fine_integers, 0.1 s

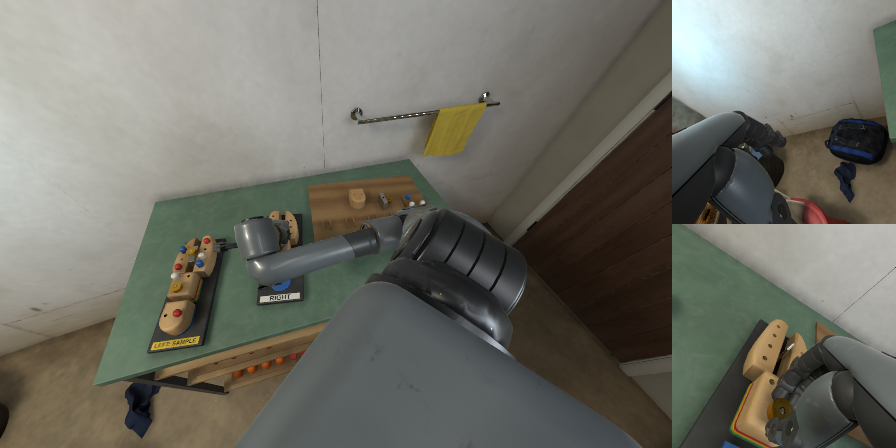R 453 -242 90, 0 1 -100, 61 -79 0, 17, tips 16 30 123, 25 63 125, 6 64 124, -13 42 57. L 415 443 356, 0 0 -100, -100 0 0, 96, tips 17 13 122, 29 -106 123, 6 -107 125, -18 -107 121. Base. Head -52 50. Camera 98 -61 630, 39 -51 -77, -79 -61 0
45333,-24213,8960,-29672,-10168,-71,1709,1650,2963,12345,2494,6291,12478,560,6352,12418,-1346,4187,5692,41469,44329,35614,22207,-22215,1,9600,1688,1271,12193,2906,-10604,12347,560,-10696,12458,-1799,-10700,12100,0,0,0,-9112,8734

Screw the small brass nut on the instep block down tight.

45388,-24314,9053,-29277,-11521,125,349,1648,3106,12297,2494,6238,12424,560,6301,12368,-1340,4237,5689,41433,44332,35624,22210,-22215,7,9600,1688,1271,12193,2906,-10604,12347,560,-10696,12458,-1799,-10700,12100,5,1,-2,-9107,8733
